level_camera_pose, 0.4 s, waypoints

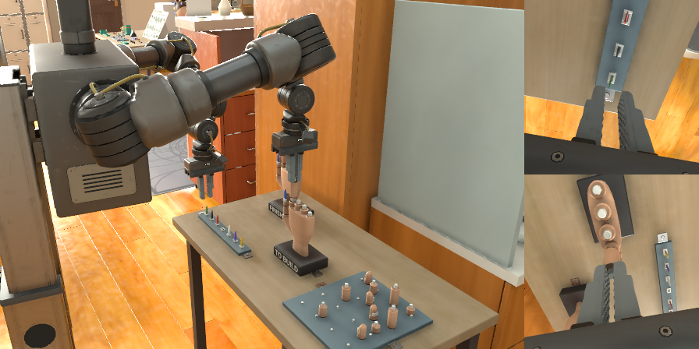R 78 516 1212, 0 100 0, -86 0 -51, 7. L -177 663 1426, 0 100 0, -86 0 -51, 15. Base. Camera 749, 0 39 92, 100 1 0
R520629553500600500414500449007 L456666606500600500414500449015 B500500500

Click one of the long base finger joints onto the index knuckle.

R519635553500600500414500449000
